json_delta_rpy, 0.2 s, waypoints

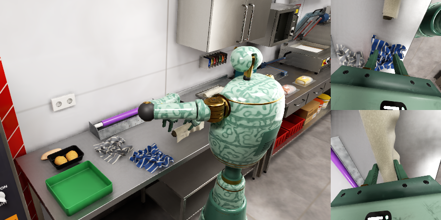R 396 2 113, 46 1 -89, -89 -1 -46, 43. L 371 215 198, 17 -1 -99, -99 -1 -17, 41. Base. Camera -668 1193 1105, 64 -59 -48, -67 -74 3

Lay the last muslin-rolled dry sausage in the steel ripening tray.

{"right": {"position": {"x": 11.7, "y": -17.9, "z": 13.5}, "rotation": {"roll": -0.1, "pitch": 0.9, "yaw": -0.1}, "grip": 0.36}, "left": {"position": {"x": 0.1, "y": 0.5, "z": 0.1}, "rotation": {"roll": 0.1, "pitch": 0.4, "yaw": 0.0}}, "base": {"forward": 0.0, "left": 0.3, "turn_left": 0.0}}
